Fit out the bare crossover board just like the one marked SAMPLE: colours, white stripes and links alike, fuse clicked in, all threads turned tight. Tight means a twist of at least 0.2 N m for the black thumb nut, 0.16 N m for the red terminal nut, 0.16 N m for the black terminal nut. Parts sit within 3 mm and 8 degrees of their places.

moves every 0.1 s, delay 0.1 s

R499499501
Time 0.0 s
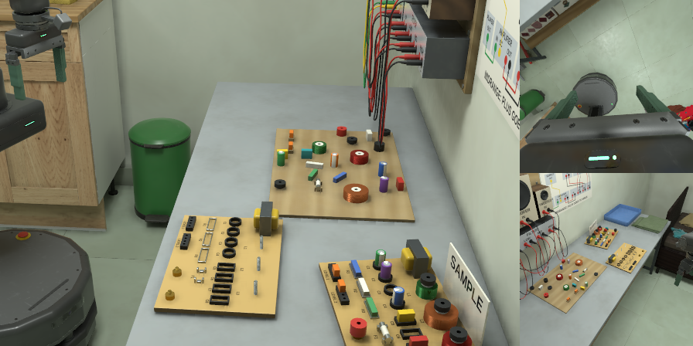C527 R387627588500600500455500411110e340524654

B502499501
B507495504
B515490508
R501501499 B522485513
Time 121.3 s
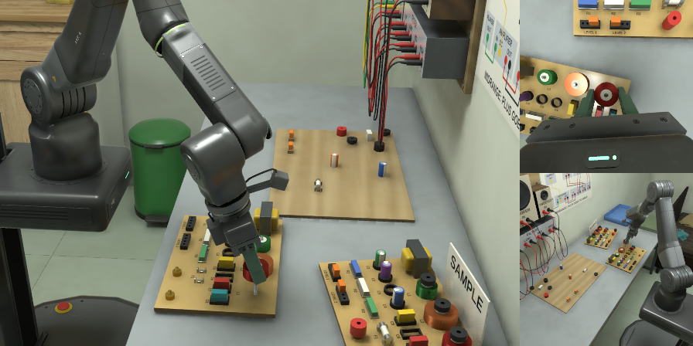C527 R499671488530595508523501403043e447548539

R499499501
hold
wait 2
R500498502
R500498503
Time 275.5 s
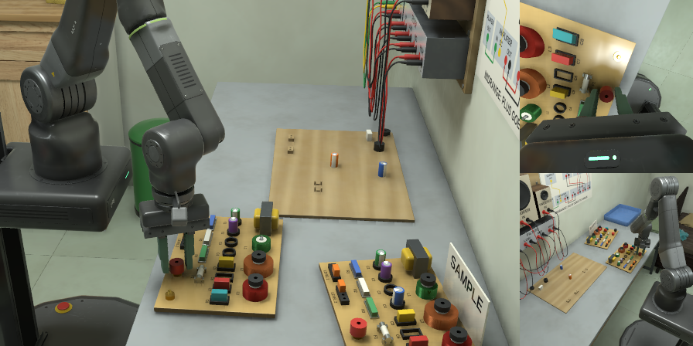C527 R464677502500600500419500441031e442540546

R499500501500442500500
R500500501500442500500
R500499501500442500500
R499499501500442500500
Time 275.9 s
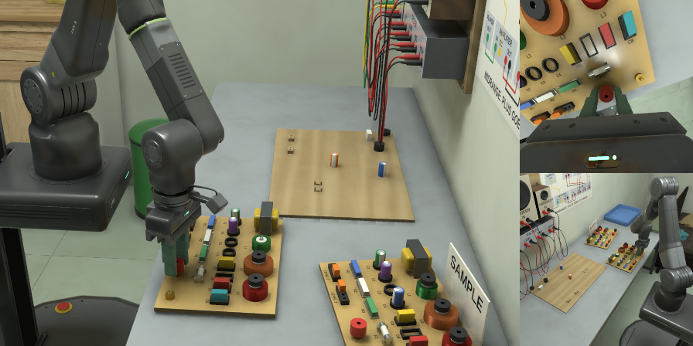C527 R464677502500600500492500400031e442540546

R499499501500442500500
R499499501500442500500
R500499501500444500500
R500499501500454500500
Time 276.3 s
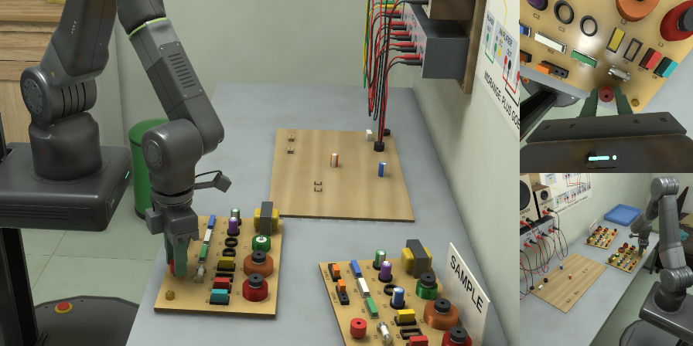C527 R464677502500600500562500422031e442540546

R500500501500467500488
R499500501500482500500
R499499501
hold
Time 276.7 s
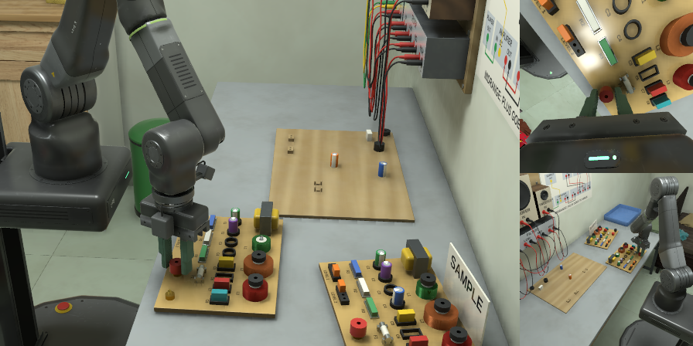C527 R464678502500600500589501454025e442540546

R499499501500502499500
R499499501500512499500
R499499501500526500500
R499499501499541500500
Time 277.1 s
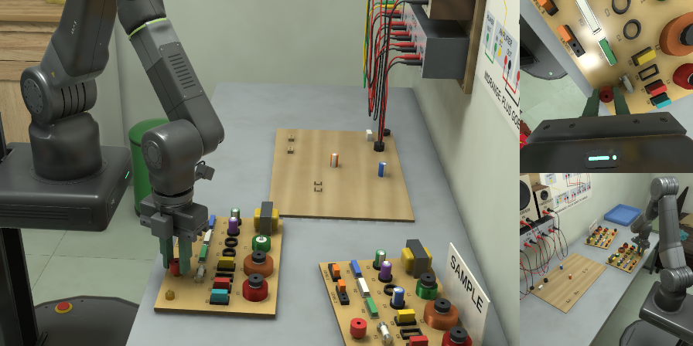C527 R464678502500600500578500438024e442540546

R499499501500553500500
R499499501500558500500
R499499501500559500500
R499499501500559500500
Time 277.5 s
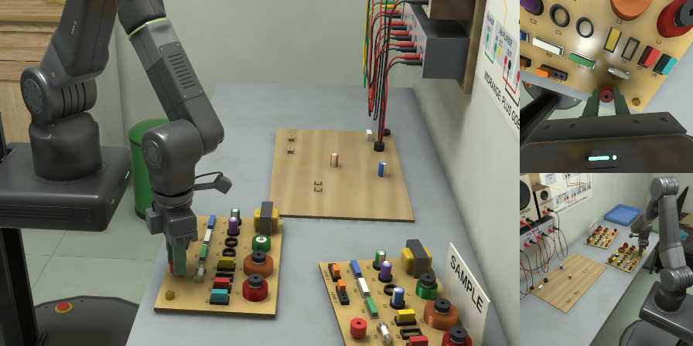C527 R464678502500600500508500400024e442540546

R499499501500559500500
R499499501500559500500
R499499501500559500500
R499499501500559500500
